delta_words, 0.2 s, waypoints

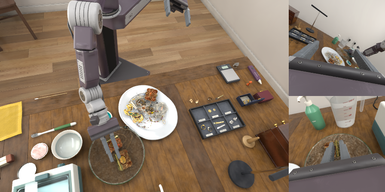R -59 662 104, 37 53 -76, -90 0 -44, 17. L 205 462 708, 0 7 -100, -92 -39 -2, 110. Camera 732, 7 86 50, 100 -9 0

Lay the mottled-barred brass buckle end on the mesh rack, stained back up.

R left 15 up 23 away 31 ccw 1 open 40 L away 1 tipaway 0
